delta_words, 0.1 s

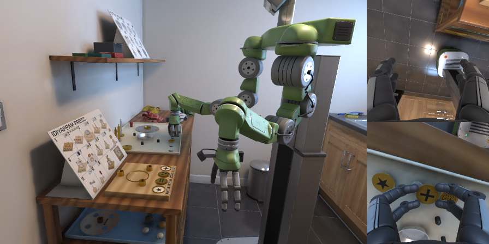R -48 497 1456, 0 100 0, 27 0 -96, 28, tips 18 -24 129, 18 21 130, -18 22 130, -18 -24 130. L 140 391 624, 0 100 0, -9 0 100, 126, tips 18 74 147, 18 -74 147, -18 -74 147, -18 74 147. Base. Camera 1378, 1 26 97, 100 -4 0

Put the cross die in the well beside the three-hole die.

R left 1 up 10 near 48 ccw 8 close 15t500504498i500491496m500491496r500511496 L right 0 tipaway 0 B500500500
